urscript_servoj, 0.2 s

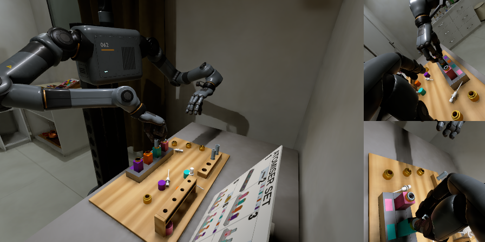R joints 32 62 -65 133 34 -48 22, 428 -50 120, 9 -1 -100, 50 86 3, 5, tips 17 34 123, 24 52 124, 6 59 125, -14 43 56. L joints 0 47 0 120 98 -77 -56, 447 192 181, 5 -34 -94, -12 93 -35, 96, tips 17 13 122, 29 -106 123, 6 -107 125, -18 -107 121. Torso joints 706. Camera 925 -482 493, -58 70 -40, 76 65 4
servoj([0.5505, 1.0826, -1.1410, 2.3239, 0.5854, -0.8336, 0.3845]) # right
rq_move(243) # right
set_thumb([0.017, 0.034, 0.123]) # right
set_index([0.024, 0.052, 0.124]) # right
set_middle([0.006, 0.059, 0.125]) # right
set_ring([-0.014, 0.043, 0.056]) # right
servoj([0.0036, 0.8131, -0.0036, 2.0972, 1.7181, -1.3494, -0.9809]) # left
rq_move(0) # left
set_thumb([0.017, 0.013, 0.122]) # left
set_index([0.029, -0.106, 0.123]) # left
set_middle([0.006, -0.107, 0.125]) # left
set_ring([-0.018, -0.107, 0.121]) # left
set_torso([0.706])

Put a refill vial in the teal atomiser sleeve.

servoj([0.5441, 1.0680, -1.1781, 2.2854, 0.5429, -0.7976, 0.3926]) # right
rq_move(255) # right
set_thumb([0.020, 0.060, 0.113]) # right
set_index([0.023, 0.043, 0.120]) # right
set_middle([0.006, 0.041, 0.115]) # right
